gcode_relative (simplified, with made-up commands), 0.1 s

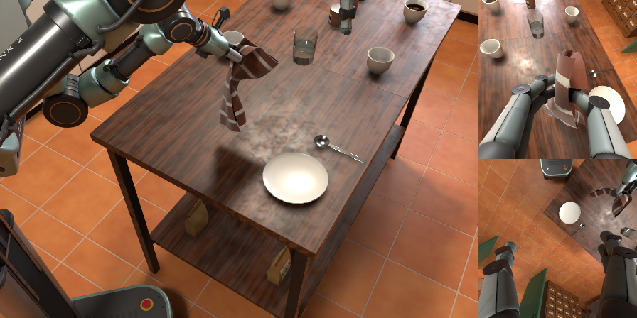R 623 -15 592, 0 0 -100, 0 100 0, 126, tips 0 -75 146, 12 74 147, -12 74 147. L 543 301 267, 62 31 -72, 47 -88 3, 0, tips 0 12 146, 12 -6 148, -12 -6 148. Camera 357 -608 951, 13 64 -76, 98 -21 -1

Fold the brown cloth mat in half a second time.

T2 G91 G1 X0.0 Y0.0 Z0.0 A0.0 B0.0 C0.0 S0.0
